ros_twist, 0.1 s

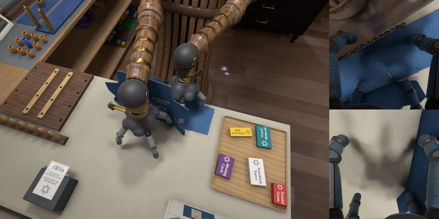R 637 11 859, -3 -1 -100, -68 74 1, 195, tips 0 -110 179, 109 -2 179, -2 107 180, -110 0 179. L 465 117 820, 13 3 -99, -24 97 0, 157, tips 0 87 179, 90 0 178, -2 -89 178, -89 1 179. Base. Camera 879 185 1555, -45 -16 -88, -31 95 -2

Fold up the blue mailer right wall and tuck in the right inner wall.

right_twist: {linear: {x: -0.009, y: 0.009, z: -0.003}, angular: {x: 0.01, y: 0.00, z: 0.02}}
right_gripper: {position: 0.195}
right_thumb: {thumb_x: 0.000, thumb_y: 0.000, thumb_z: 0.000}
right_index: {index_x: 0.000, index_y: 0.000, index_z: 0.000}
right_middle: {middle_x: 0.006, middle_y: 0.011, middle_z: -0.002}
right_ring: {ring_x: 0.000, ring_y: 0.000, ring_z: 0.000}
left_twist: {linear: {x: -0.004, y: 0.000, z: 0.009}, angular: {x: 0.01, y: -0.06, z: -0.03}}
left_gripper: {position: 0.179}
left_thumb: {thumb_x: 0.000, thumb_y: 0.081, thumb_z: -0.012}
left_index: {index_x: 0.063, index_y: 0.000, index_z: -0.001}
left_middle: {middle_x: -0.001, middle_y: -0.073, middle_z: -0.005}
left_ring: {ring_x: -0.070, ring_y: 0.000, ring_z: -0.012}
cmd_vel: {linear: {x: 0.000, y: 0.000}, angular: {z: 0.00}}
